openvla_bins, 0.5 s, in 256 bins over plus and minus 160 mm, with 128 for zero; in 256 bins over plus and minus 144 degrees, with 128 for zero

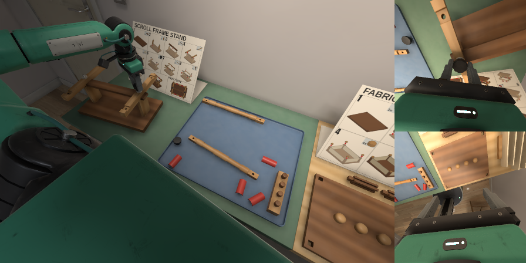R 500 110 249, 0 60 80, 80 48 -36, 110. L -245 -188 730, 0 61 80, -66 -59 45, 34. Base. Head 37 53. Camera 653, 0 -60 -80

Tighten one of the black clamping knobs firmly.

128 128 128 128 128 128 255 128 128 128 128 160 170 0 128 128 128 128 128
